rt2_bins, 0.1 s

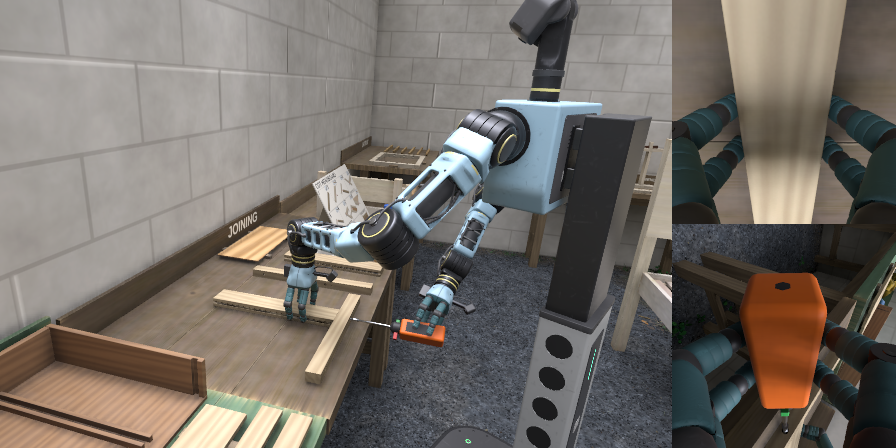R 171 213 793, -10 83 -55, -27 51 81, 34, tips 18 -25 130, 19 25 130, -19 25 130, -19 -25 130. L 447 369 800, 1 1 -100, -46 89 0, 52, tips 18 33 130, 19 -35 131, -19 -35 131, -19 33 131. Base. Camera -303 1081 1376, 64 -71 -31, -73 -68 4

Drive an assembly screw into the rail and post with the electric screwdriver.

0 128 128 128 128 128 128 210 128 128 128 128 128 128 128 128 128 128 128 128 128 128 128 128 128 128 171 128 128 128 128 128 128 128 128 128 128 128 128 128 128 128
